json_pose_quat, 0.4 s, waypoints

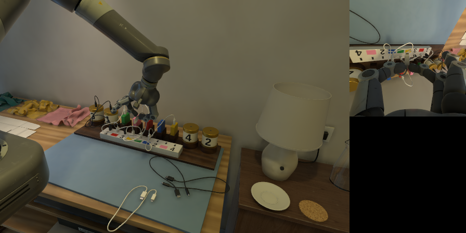R 631 -4 219, 17 39 -90, -12 92 38, 5, tips 0 -17 159, 30 94 176, 0 11 161, -30 101 174. Base. Camera -74 -423 627, 84 30 -45, 36 -93 4
{"arm": {"position": [0.631, -0.004, 0.219], "rotation": [0.097, -0.044, 0.974, 0.198], "gripper": 0.005, "thumb": [0.000, -0.017, 0.159], "index": [0.030, 0.094, 0.176], "middle": [0.000, 0.011, 0.161], "ring": [-0.030, 0.101, 0.174]}, "base": [0.000, 0.000, 0.000]}

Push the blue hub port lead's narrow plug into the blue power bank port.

{"arm": {"position": [0.676, -0.004, 0.222], "rotation": [0.125, -0.280, 0.938, 0.164], "gripper": 0.000, "thumb": [0.000, -0.007, 0.153], "middle": [0.000, -0.004, 0.152], "ring": [-0.030, 0.107, 0.170]}}
